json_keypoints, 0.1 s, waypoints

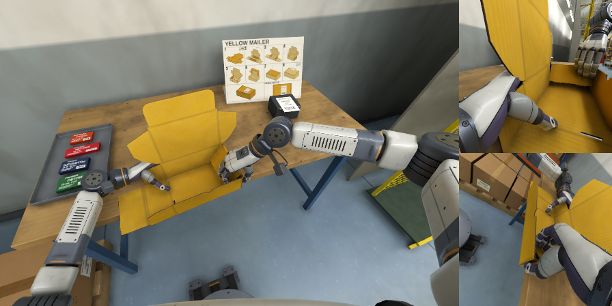R 466 -38 60, 3 2 -100, -8 100 2, 41, tips 18 21 125, 21 76 125, 4 78 126, -12 79 122, -27 75 109. L 517 192 31, -1 -79 -61, -79 38 -48, 87, tips 30 4 123, 20 -99 125, 4 -98 125, -12 -98 122, -28 -97 106. Base. Head -2 49. Camera 125 -3 580, 66 -2 -75, -3 -100 0
{"right": {"points": [462.5, -39.8, 180.1, 468.6, -68.0, 59.7, 463.6, -7.2, 60.7], "thumb": [17.9, 21.2, 124.7], "index": [20.9, 76.2, 125.5], "middle": [4.1, 78.2, 125.6], "ring": [-12.4, 78.8, 121.8], "little": [-27.3, 74.6, 109.2]}, "left": {"points": [517.2, 287.6, 103.5, 474.2, 212.5, 4.5, 559.0, 172.1, 56.6], "thumb": [29.8, 3.9, 123.3], "index": [20.2, -98.8, 124.8], "middle": [4.1, -98.1, 125.4], "ring": [-12.4, -98.5, 121.8], "little": [-27.5, -97.2, 106.0]}, "base": [0.0, 0.0, 0.000], "head": [-0.033, 0.850]}

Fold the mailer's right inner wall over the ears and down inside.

{"right": {"points": [475.7, -33.0, 175.5, 483.2, -64.3, 55.5, 468.4, -1.7, 55.5], "thumb": [14.8, 17.0, 124.6], "index": [20.9, 78.7, 125.5], "middle": [4.1, 77.4, 125.6], "ring": [-12.5, 78.9, 121.8], "little": [-27.3, 79.1, 109.2]}, "left": {"points": [515.7, 286.1, 94.0, 471.2, 213.4, -8.2, 561.0, 169.2, 49.1], "thumb": [13.2, 16.0, 120.3], "index": [20.7, -98.5, 125.0], "middle": [4.1, -98.0, 125.4], "ring": [-12.4, -98.7, 121.8], "little": [-27.8, -98.7, 105.3]}, "base": [-0.2, 0.0, -0.001], "head": [-0.030, 0.841]}
